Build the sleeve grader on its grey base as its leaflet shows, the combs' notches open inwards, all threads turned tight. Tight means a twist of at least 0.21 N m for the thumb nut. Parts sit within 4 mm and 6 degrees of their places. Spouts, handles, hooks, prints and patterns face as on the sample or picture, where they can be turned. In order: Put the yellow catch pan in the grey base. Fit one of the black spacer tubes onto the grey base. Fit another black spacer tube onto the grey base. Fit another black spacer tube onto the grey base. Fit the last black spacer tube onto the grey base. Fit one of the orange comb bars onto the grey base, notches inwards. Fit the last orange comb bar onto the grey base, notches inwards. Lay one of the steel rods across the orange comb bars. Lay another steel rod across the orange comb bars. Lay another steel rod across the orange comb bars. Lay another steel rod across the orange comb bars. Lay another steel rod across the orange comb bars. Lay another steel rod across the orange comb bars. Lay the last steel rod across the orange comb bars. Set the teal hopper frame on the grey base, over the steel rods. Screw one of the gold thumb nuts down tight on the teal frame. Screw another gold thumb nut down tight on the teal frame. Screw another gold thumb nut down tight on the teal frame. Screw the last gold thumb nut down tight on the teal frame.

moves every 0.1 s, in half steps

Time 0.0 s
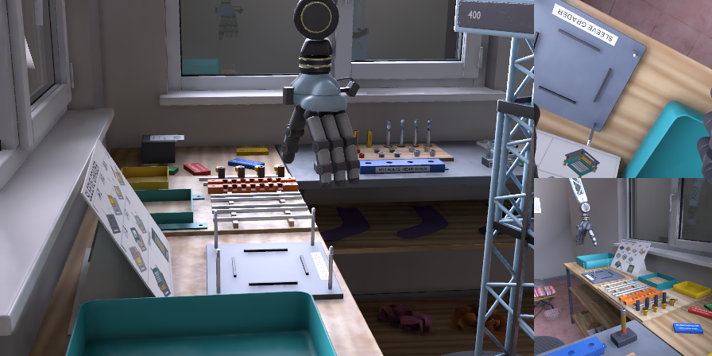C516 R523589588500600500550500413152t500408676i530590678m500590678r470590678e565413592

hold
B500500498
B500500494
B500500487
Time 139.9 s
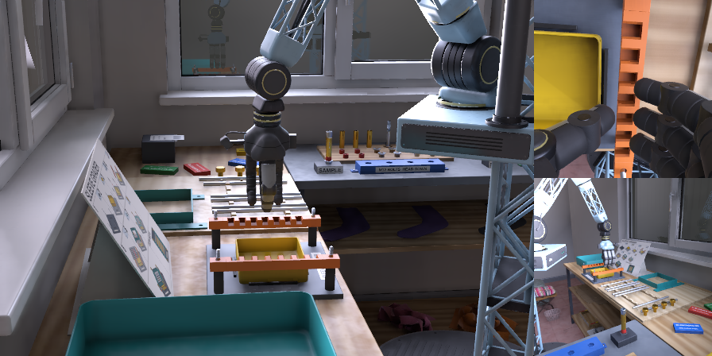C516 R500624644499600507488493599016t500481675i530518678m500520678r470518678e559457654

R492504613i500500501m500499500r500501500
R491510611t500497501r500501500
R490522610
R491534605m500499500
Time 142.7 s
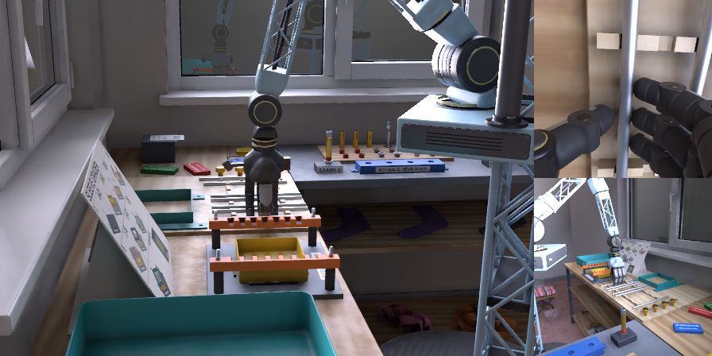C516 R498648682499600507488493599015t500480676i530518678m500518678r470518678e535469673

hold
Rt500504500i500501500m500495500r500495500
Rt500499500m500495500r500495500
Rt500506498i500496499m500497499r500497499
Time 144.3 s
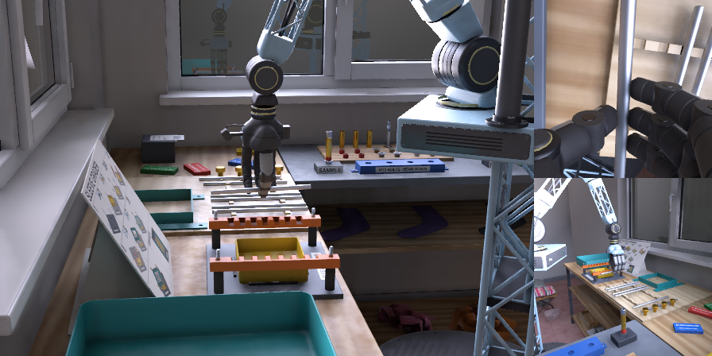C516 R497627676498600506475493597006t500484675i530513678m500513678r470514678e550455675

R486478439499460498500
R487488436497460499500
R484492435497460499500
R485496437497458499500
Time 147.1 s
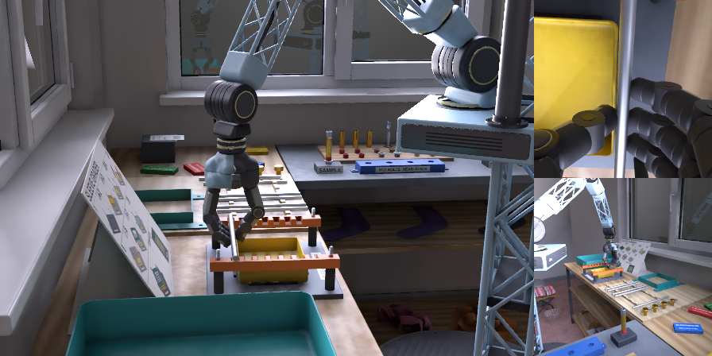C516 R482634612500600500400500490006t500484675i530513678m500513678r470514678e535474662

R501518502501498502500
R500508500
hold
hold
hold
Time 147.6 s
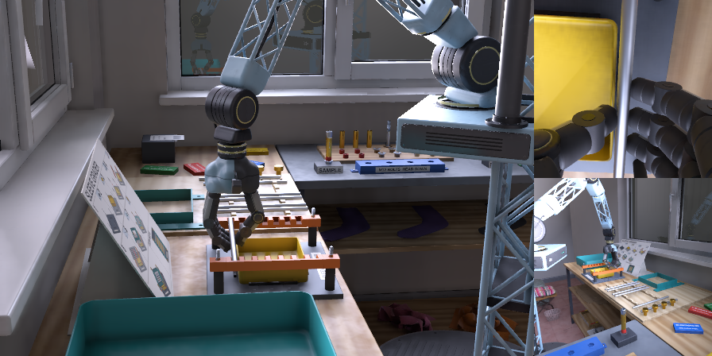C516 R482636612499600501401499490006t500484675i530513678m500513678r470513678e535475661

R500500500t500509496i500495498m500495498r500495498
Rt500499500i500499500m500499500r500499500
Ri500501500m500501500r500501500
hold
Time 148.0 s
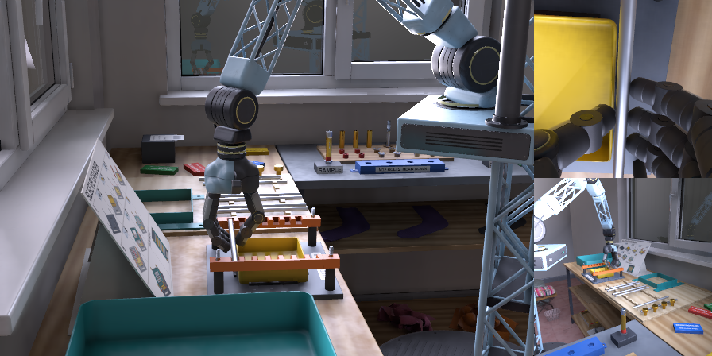C516 R482636612499600501401499490010t500482676i530514678m500514678r470514678e534475661

Rt500500499i500501500m500501500r500501500
Ri500501500m500501500r500501500
Rt500498500i500502500m500502500r500502500
Rt500498500
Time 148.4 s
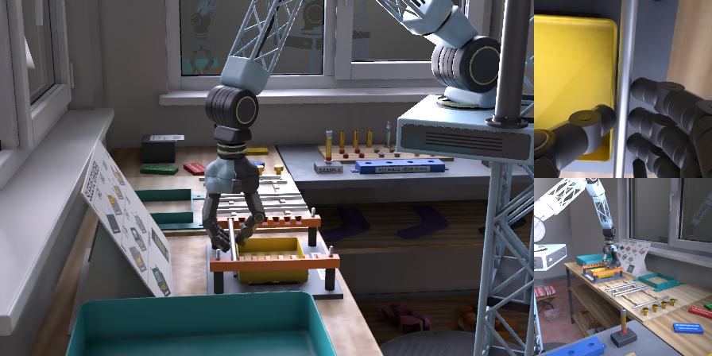C516 R482636612499600501401499490011t500481675i530516678m500516678r470516678e534475661

hold
Ri500502500m500502500r500502500
R501492502
R501476502
R501460502500502500500
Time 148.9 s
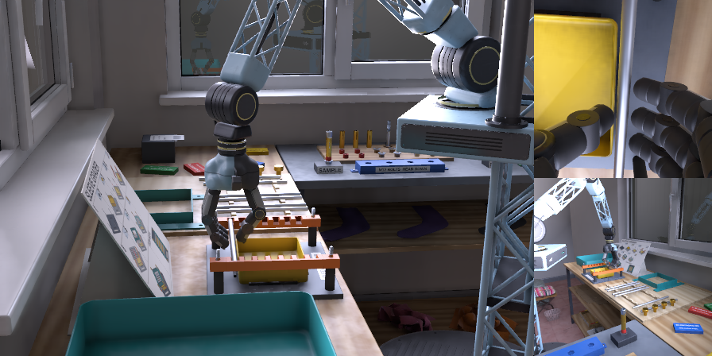C516 R482633613499600501401499490015t500479675i530518678m500518678r470518678e535474661

R502452504
R502456521500510500500
R506468552501520502500
R508482583500532504500
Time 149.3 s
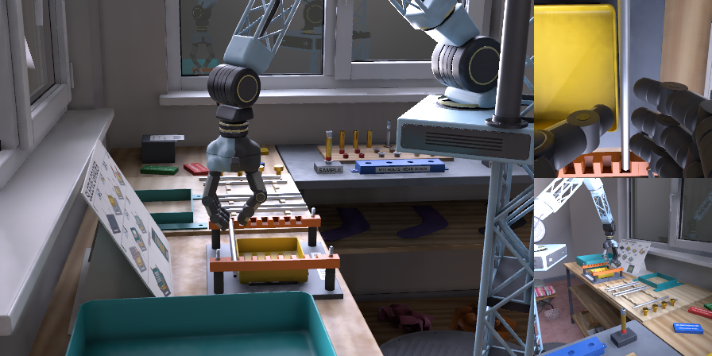C516 R483625619498600501400498499016t500479675i530518678m500518678r470518678e540467665

R510490604500542504500t500500501
R510496615500546506500
R511498617502546506500
R512498614502546506500
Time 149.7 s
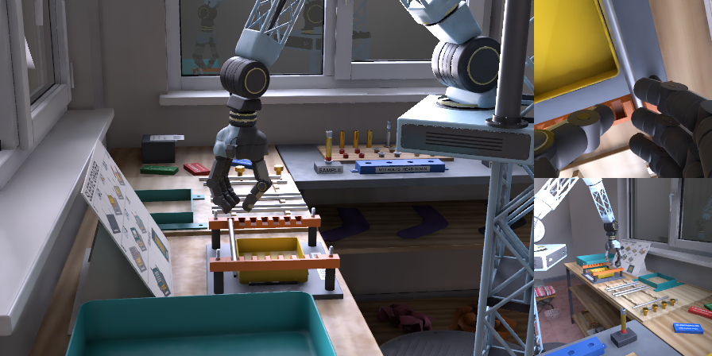C516 R485625642494600502405494531016t500479676i530518678m500518678r470518678e546460671

R510498615502548506500
R511498617504548505500
R512498616504546505500
R510498615504546505500
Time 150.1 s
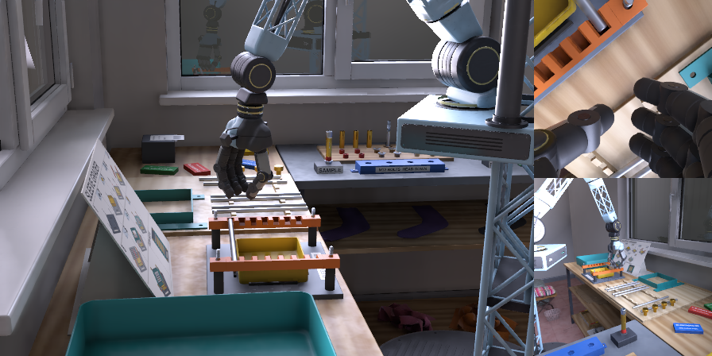C516 R487624665492599506421490560016t500479676i530518678m500518678r470518678e549456676

R510498615507548506500
R510500615506548504500
R509498613506546504500
R510502615508546503500
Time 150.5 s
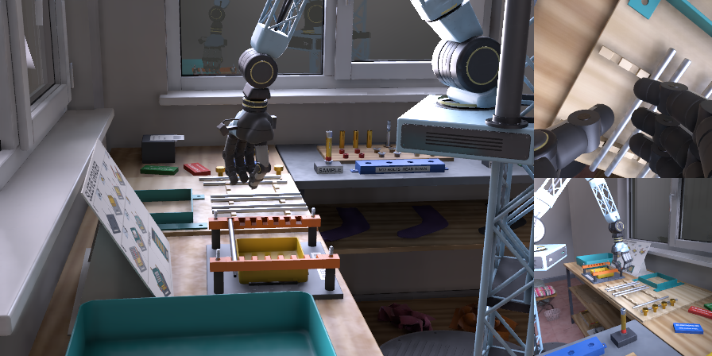C516 R489624689492599512445486582016t500479676i530518678m500518678r470518678e551454679

R509506613508546503500
R508516611508546503500
R508526611507546501500e466522518
R508544600507540501500
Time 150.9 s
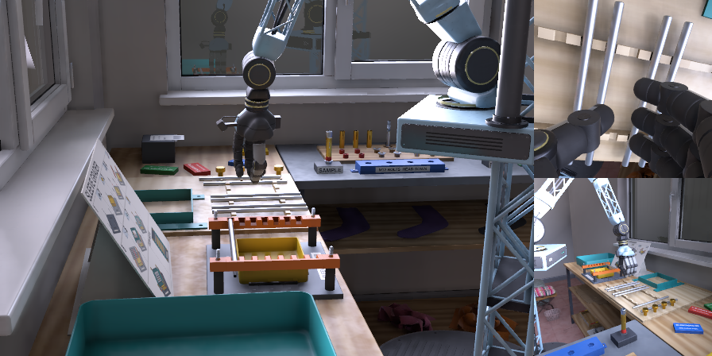C516 R491628712495598518475481595016t500479676i530518678m500518678r470518678e547457682

R505562582505532502500
R505566554504522500500
R502556527503512501500
R501536508
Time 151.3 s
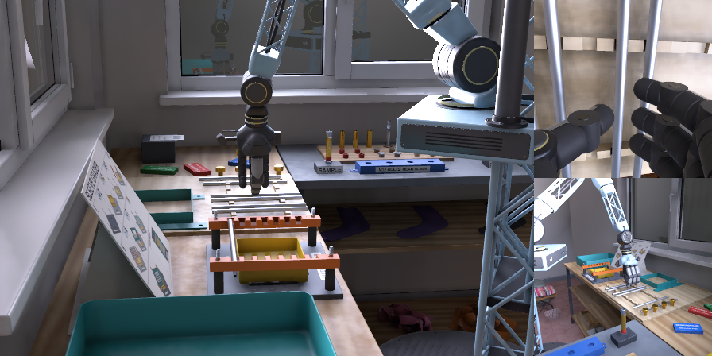C516 R492640721497598521488479597016t500479676i530518678m500518678r470518678e536466684

R501516502
hold
hold
hold
R506514500
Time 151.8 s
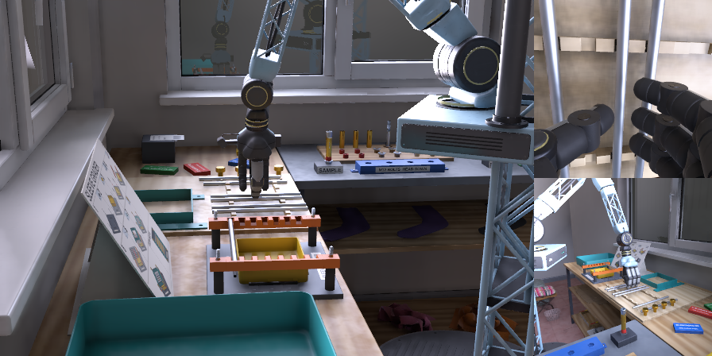C516 R492641722497598521488479597016t500479676i530518678m500518678r470518678e534468684

R511526500
R509536501501500497500
R504532500
R502520499
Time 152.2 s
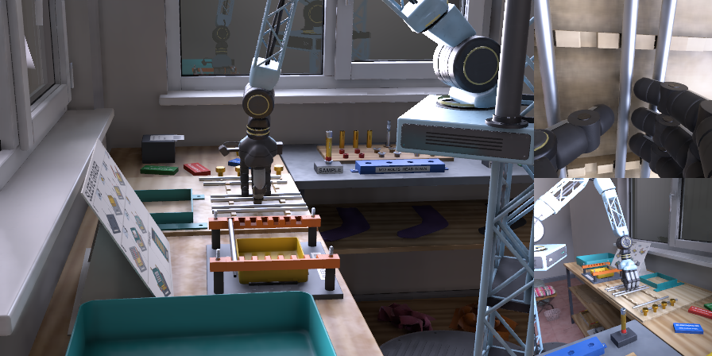C516 R493647722498598521487479597016t500479676i530518678m500518678r470518678e530472683

R502508499
hold
Rt500498500
hold
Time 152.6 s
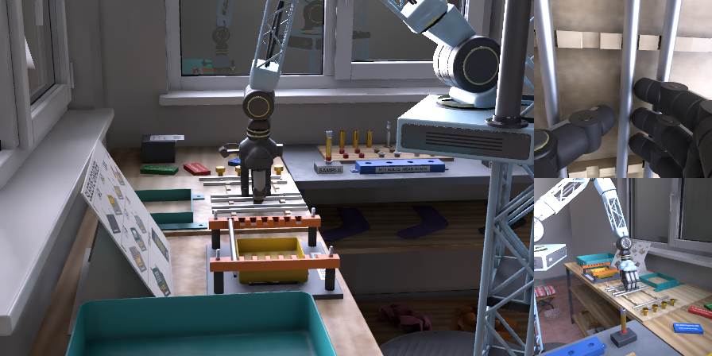C516 R493648721498598521487479597014t500481675i530518678m500518678r470518678e530472684

Rt500502501i500496500m500496500r500496500
Rt500503501i500495500m500494500r500495500
Ri500495500r500494500
Rt500504500i500500499m500500499r500500499
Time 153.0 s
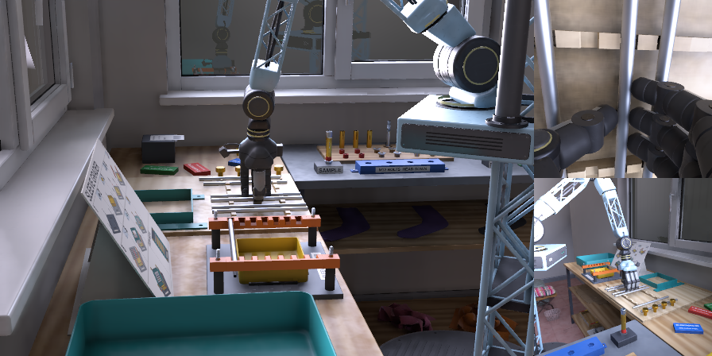C516 R493648721498598521487479597009t500484676i530516678m500516679r470516679e530472684

Rt500503499i500497499m500497499r500497499
Rt500509496i500494497m500493497r500494497
Rt500515493i500489496m500488496r500489496
Rt500517492i500489496m500488496r500488496
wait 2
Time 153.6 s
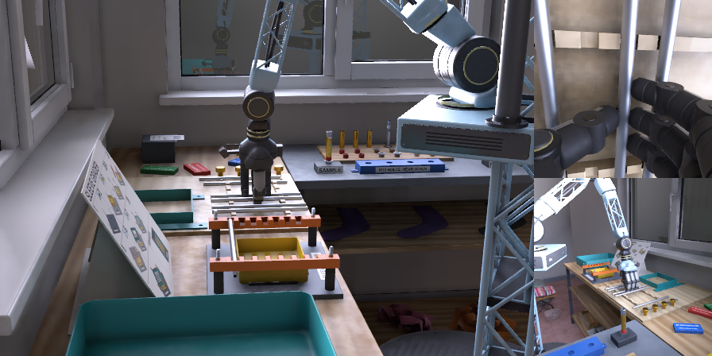C516 R493648722498598521487479597006t500485675i530515678m500514678r470514678e530473683

R502494499r500490496
R502478499
R500450500
R500422500
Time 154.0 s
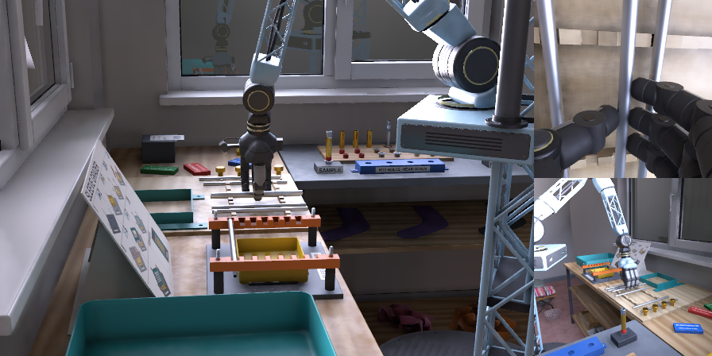C516 R493642721498598521487479597006t500485675i530515678m500514678r470514678e533469683

R499410487501496502500
R500416463505486502500
R500436437509476501500e562460440
R499458418513468501500e553474433
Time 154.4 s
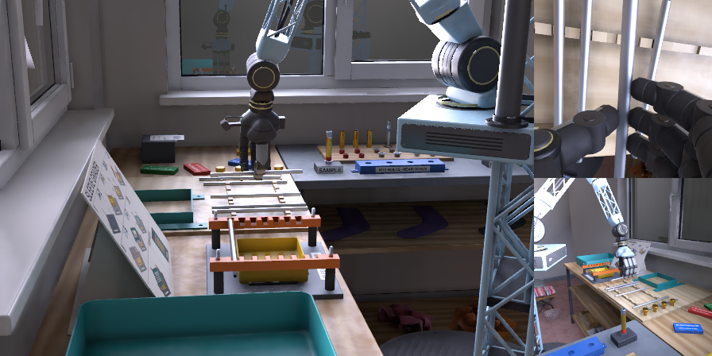C516 R493626713494597524477475594006t500485675i530515678m500514678r470514678e546458677

R499474412514464503500e545484430
R501484407515462505500e542492427
R500490405516462507500e540496428
R500494405514462507500e539502426
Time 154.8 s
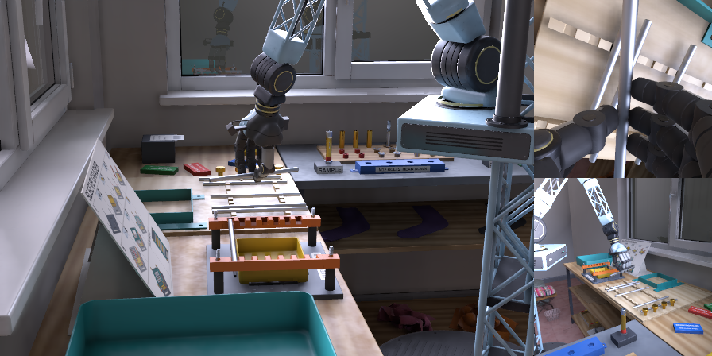C516 R493623694483593532455464582006t500485675i530515678m500514678r470514678e555456663

R501498407512462508500e540506423
R501498407512462508500e543508420
R502498409513462510500e547512418
R499498408511462511500e551514417
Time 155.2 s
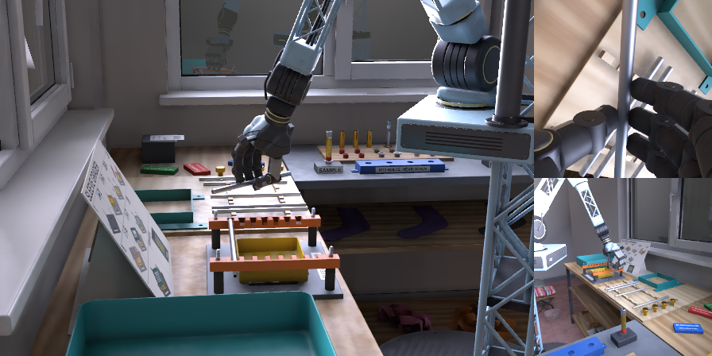C516 R492623675468589533438455564006t500485675i530514678m500514678r470514678e563457647

R501498413509464511500e552518421
R502498424508468510500e551518428
R502498430506470510500e547516440
R502498435506472509500e541514451
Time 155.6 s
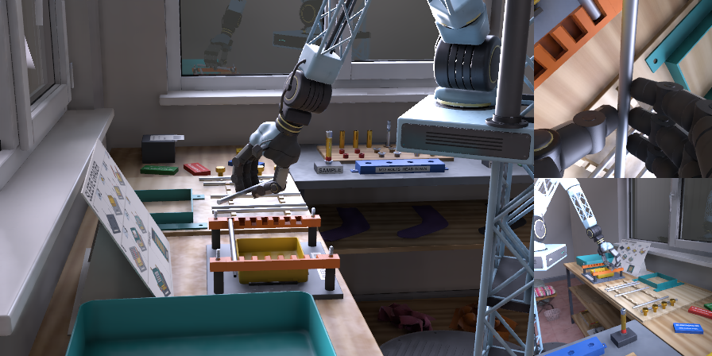C516 R492623660456585529429447546006t500485675i530514678m500514678r470514678e573460633

R500500435506472509500e521506478
R499498434506472510500e503496503
R499498429505470511500e482490529
R501498418503466514500e466488544
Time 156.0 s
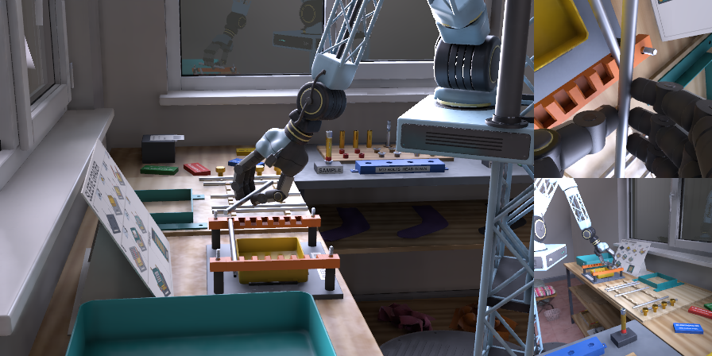C516 R492623648446581524425441531006t500485675i530514678m500514678r470514678e575460632

R501498411503462514500e453492549
R500498409502460514500e447498550
R498500410502460514500e441508546
R499506412500462515500e432518540
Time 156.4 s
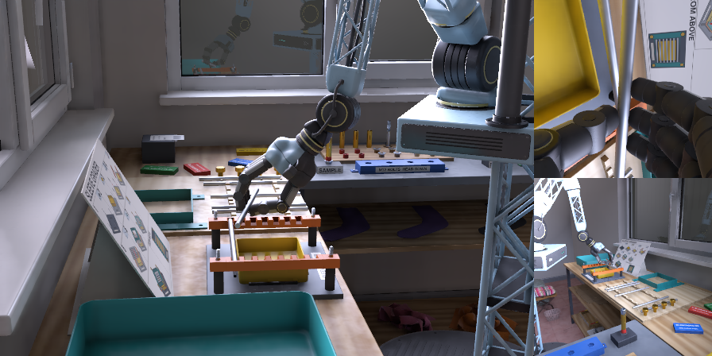C516 R492623627433574508427432507006t500485675i530514678m500514678r470514678e565460640

R499520416499464513500e423534529
R500534426498468512500e416550521
R499542451499476509500e419556518
R499542477e430550518
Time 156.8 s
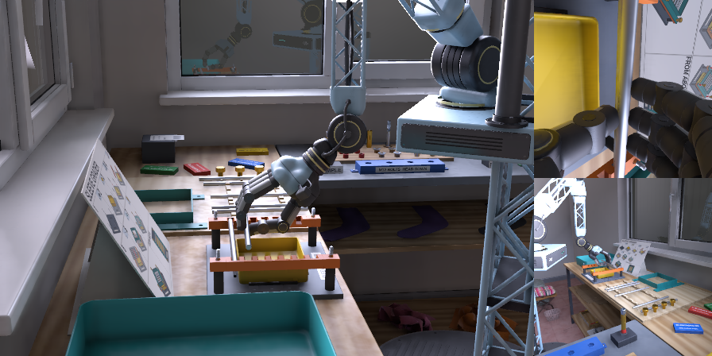C516 R492629613427568494432427493006t500485675i530514678m500514678r470514678e550469644

R500528496499494503500e456532514
R501510502498498501500e480514510
hold
R501498502
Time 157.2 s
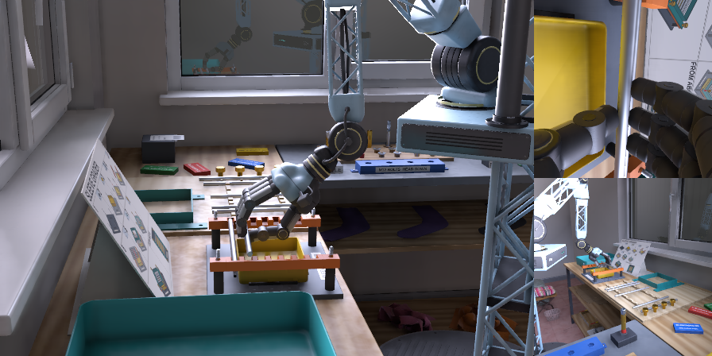C516 R492632613427568493433427493006t500485675i530514678m500514678r470514678e544473646

hold
hold
R499506503e489508505
R499516503e477518507
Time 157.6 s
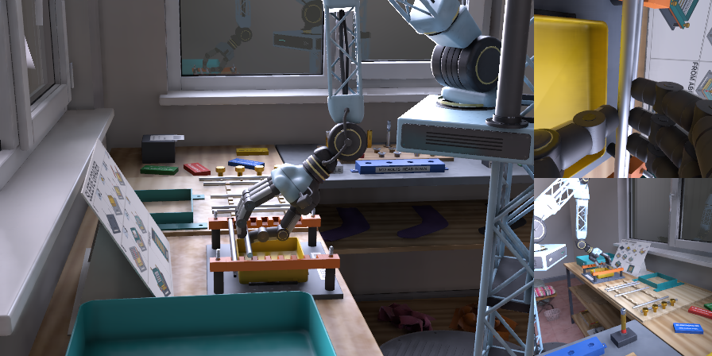C516 R492633613427568493432427493006t500485675i530514678m500514678r470514678e544473646

R499522503e470524510
R500518500e472522511
R500508500e483514507
Re495504504
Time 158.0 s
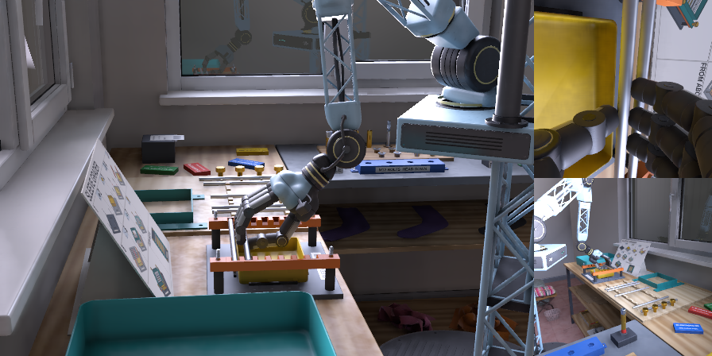C516 R491636613427568493432427493006t500485675i530514678m500514678r470514678e538477648

hold
hold
hold
R501500502t500508497i500495499m500494498r500495498
Rt500499500i500499500m500499500r500499500
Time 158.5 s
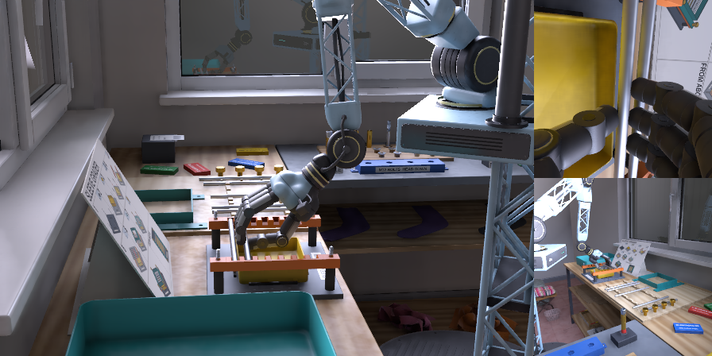C516 R491636613427568493432427493006t500485675i530515678m500514678r470514678e538477648

Ri500501500m500501500r500501500
hold
Rt500500499i500502500m500501500r500502500
Rm500502500
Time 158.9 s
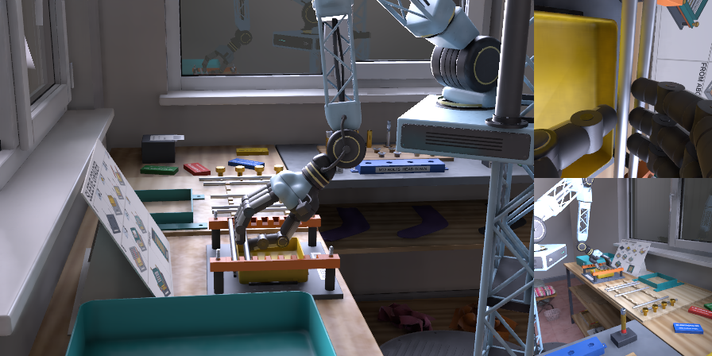C516 R491636613427568493432427493010t500482675i530516678m500516679r470516678e538477648

Rt500499500i500502500m500502500r500502500
hold
Rt500499500
hold
R504492500m500501500r500501500e499496509
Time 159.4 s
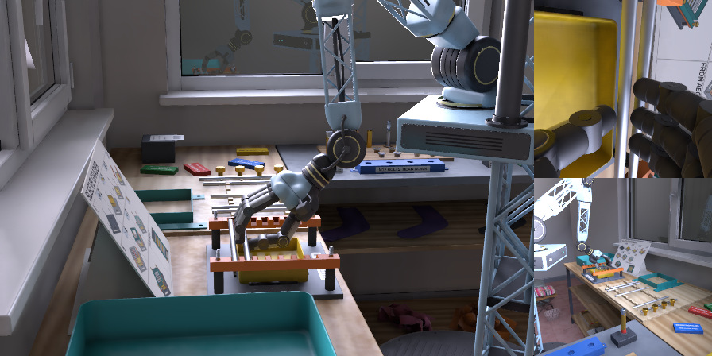C516 R491636613427568493432427493013t500481675i530518678m500517679r470517678e538477648

R513478501e497486525
R516460502t500499501e506470536
R510444504500502500500t500498501i500501500
R505444522500508496500
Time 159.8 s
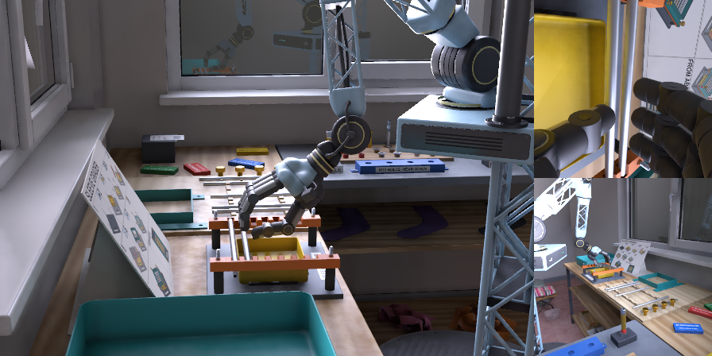C516 R494628614427568493432427494015t500480676i530518678m500518679r470518678e540472654

R499454552501520491500m500500499
R497472588500534483500
R495484614499546477500
R493492632497552476500e521460558
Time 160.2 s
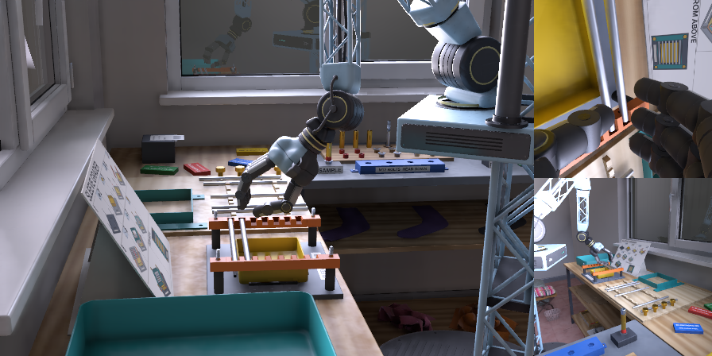C516 R493623633436577510424436512015t500480676i530519678m500518678r470518678e546462664

R494498640494554474500e518466560
R493502643491556473500
R492502641489556474500
R492502641488554477500
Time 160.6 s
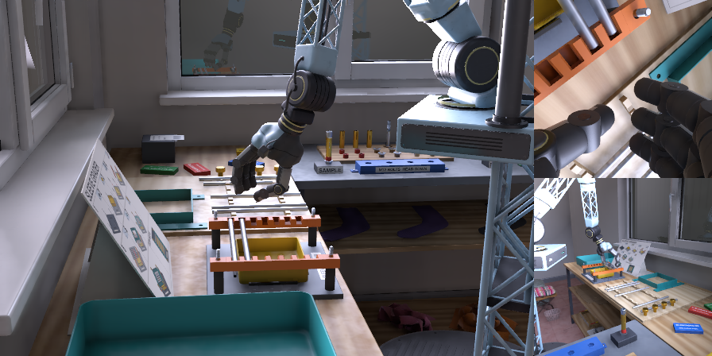C516 R493623661457587525425451545015t500480676i530519678m500518678r470518678e549456677

R493502637487552477500
R494502630485550480500
R493502621484548483500e503492559
R495502616485544484500e505494543
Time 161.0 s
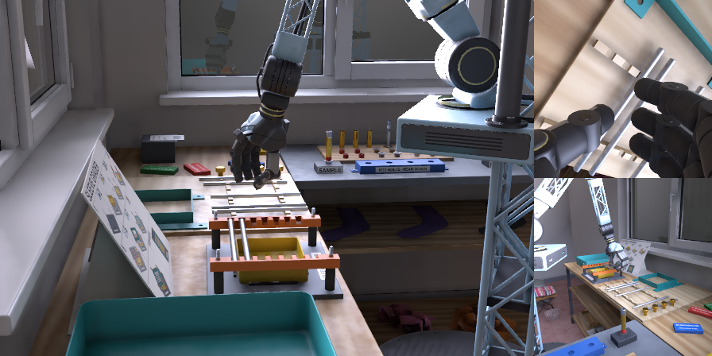C516 R492624687478594526440466573015t500480676i530519678m500518678r470518678e549453692

R496502612484542487500e500496543
R495504616483544490500e494502561
R495512621481546490500e488510572
R495524625479548491500e480522579
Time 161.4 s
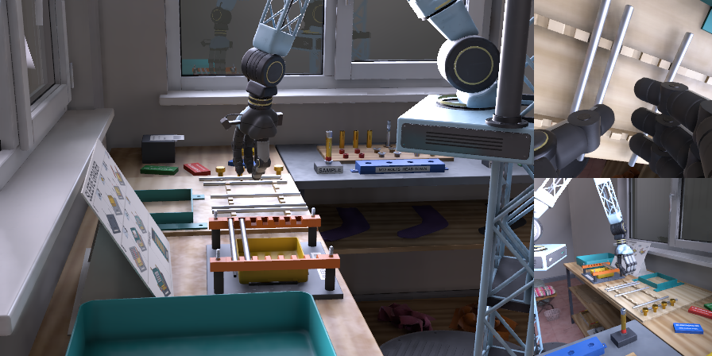C516 R491625708491598519460478589015t500480676i530519678m500518678r470518678e549454703

R495540621480546493500e470532579
R496560603483538494500e456546578
R499570572488526496500e452552569
R501562539493514499500e459544543
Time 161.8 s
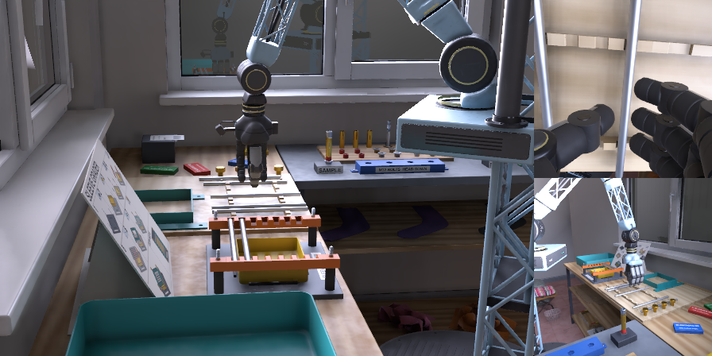C516 R490638729499600508486492599015t500480676i530519678m500518678r470518678e541462719

R502542514498506501500e474528515
Re487514501
hold
R500498500
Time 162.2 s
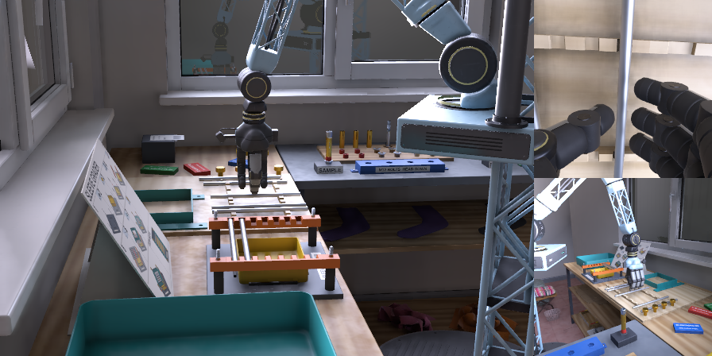C516 R491641730499600507487493599015t500480676i530519678m500518678r470518678e537466722

R500500500
R500502500
R504510500
R509522501
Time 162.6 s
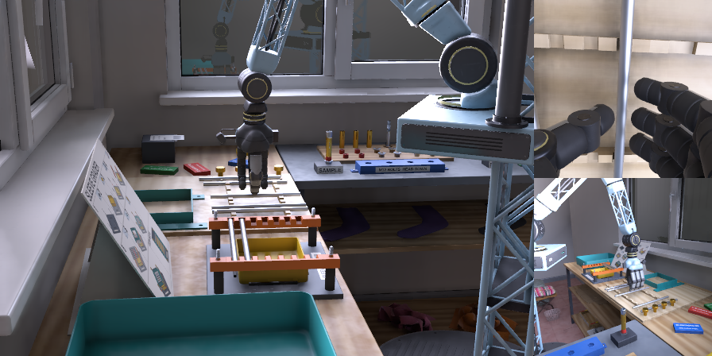C516 R491642730499600508487492599015t500480676i530519678m500518678r470518678e537466721

R509534501498500501500
R506536500
R504524500
hold
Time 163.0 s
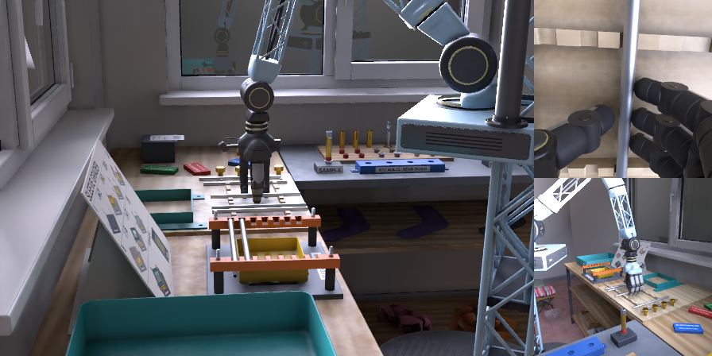C516 R492648730499600507487493599015t500480676i530519678m500518678r470518678e533470722

hold
Rt500501500i500499500r500498500
Rt500504500i500495500m500496500r500495500
Rr500494500
Rt500504500i500494499m500496500r500499499
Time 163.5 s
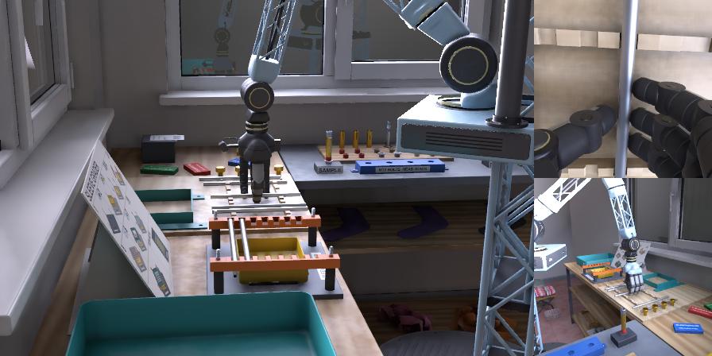C516 R492648730499600507487493599012t500481676i530517678m500517678r470516679e533471722

Rt500499500i500498499m500495500
Rt500502499m500499500r500497499
Rt500509496i500495498m500496498r500493498
R500502500t500516493i500491497m500493497r500490497
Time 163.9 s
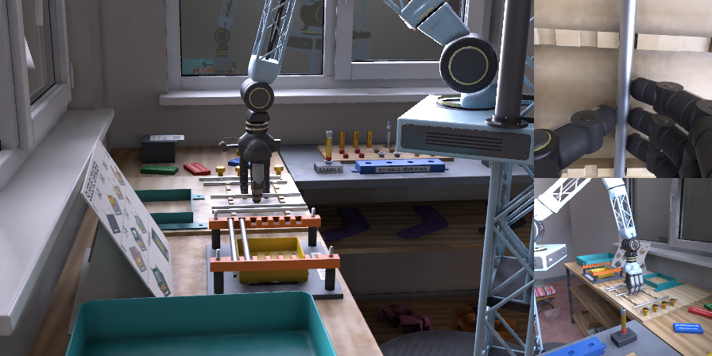C516 R492648730499600507488493599008t500483675i530514678m500514678r470514678e533471722

Rt500519492i500490496m500491496r500489496
hold
Rt500517493
R500488500
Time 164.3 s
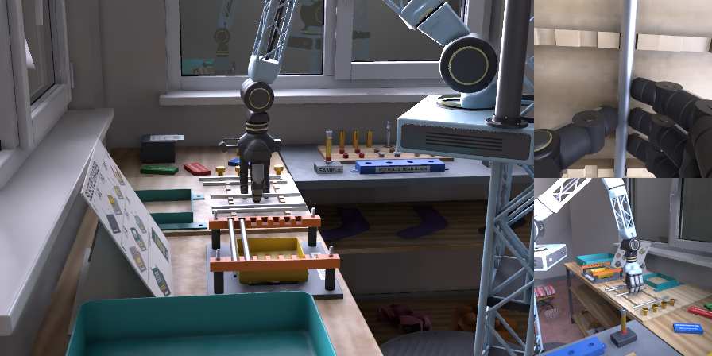C516 R492648730499600507487493599006t500484675i530514678m500514678r470513678e533471722

R500470500
R500442500
R502418499
R501412482504494500500
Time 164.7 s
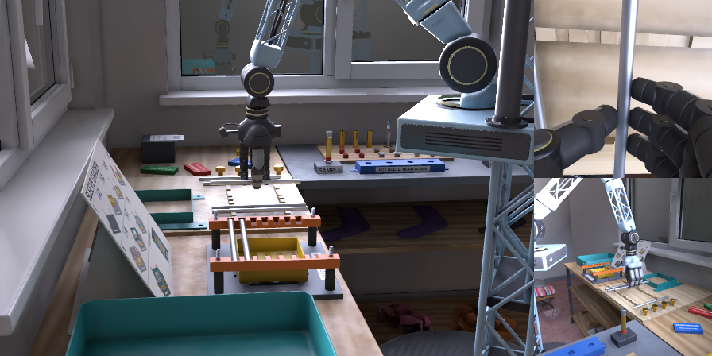C516 R492636730498600507487493599006t500484675i530514678m500514678r470513678e540463722

R502424458507484501500
R502444426512474502500e535460432
R506462407517466504500e526470427
R505474395519460505500e518480422
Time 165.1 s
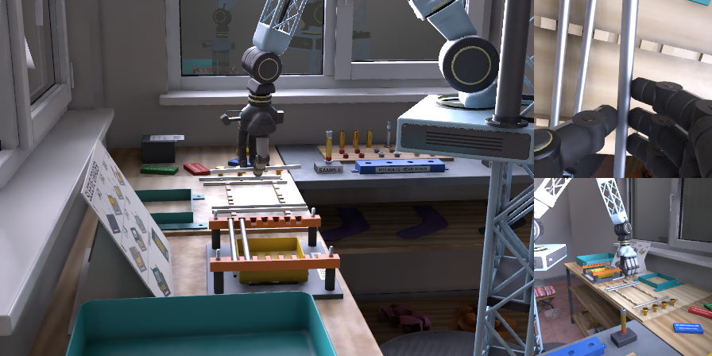C516 R493625715494599516469483594006t500484675i530514678m500514678r470513678e549454710

R506484387520458507500e513488421
R505492386518458508500e508492423
R508496387517458510500e505498431
R508496387518458512500e501502444
